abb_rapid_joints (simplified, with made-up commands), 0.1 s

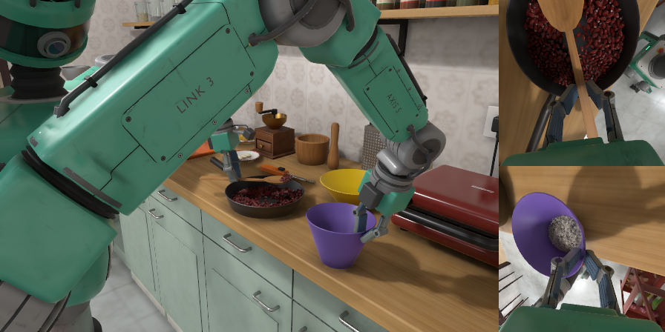R joints 132 -11 12 83 25 -50 -12, 550 -49 95, -8 33 -94, 21 -92 -34, 6. L joints 126 72 50 125 -88 -67 13, 425 376 74, 18 -13 -97, -60 -80 0, 16. Torso joints 293. Base. Camera 140 -589 469, 30 89 -34, 94 -33 -2
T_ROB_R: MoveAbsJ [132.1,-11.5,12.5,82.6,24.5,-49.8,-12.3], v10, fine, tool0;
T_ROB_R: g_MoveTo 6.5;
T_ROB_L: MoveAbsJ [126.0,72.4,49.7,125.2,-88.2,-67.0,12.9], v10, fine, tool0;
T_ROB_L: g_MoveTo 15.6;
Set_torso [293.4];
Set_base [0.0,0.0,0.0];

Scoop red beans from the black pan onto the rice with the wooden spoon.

T_ROB_R: MoveAbsJ [132.0,-11.4,12.4,82.5,24.5,-50.0,-12.3], v10, fine, tool0;
T_ROB_R: g_MoveTo 0.0;
T_ROB_L: MoveAbsJ [128.1,73.1,50.4,125.6,-86.6,-68.5,12.4], v150, fine, tool0;
T_ROB_L: g_MoveTo 0.0;
Set_base [-0.1,0.0,0.0];
